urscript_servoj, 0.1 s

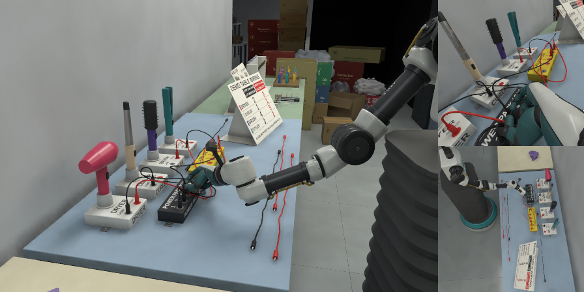R joints 32 -5 37 -76 -40 155, 681 -243 859, 80 6 -60, 8 -100 2, 2, tips 18 34 107, 19 56 108, 7 45 62, -10 43 56, -22 42 51. Torso joints 415. Base. Camera 525 799 1379, 4 -94 -34, -100 -5 0
servoj([0.5672, -0.0858, 0.6466, -1.3211, -0.6902, 2.7005])
rq_move(250)
set_thumb([0.018, 0.034, 0.107])
set_index([0.019, 0.056, 0.108])
set_middle([0.007, 0.045, 0.062])
set_ring([-0.010, 0.043, 0.056])
set_little([-0.022, 0.042, 0.051])
set_torso([0.415])
set_base([0.000, 0.000, 0.0000])

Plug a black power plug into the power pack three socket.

servoj([0.5621, -0.0999, 0.6535, -1.3302, -0.7013, 2.7006])
rq_move(255)
set_thumb([0.019, 0.040, 0.103])
set_index([0.020, 0.050, 0.105])
set_middle([0.007, 0.045, 0.063])
set_ring([-0.011, 0.043, 0.055])
set_little([-0.021, 0.041, 0.051])
set_base([0.000, 0.000, -0.0004])
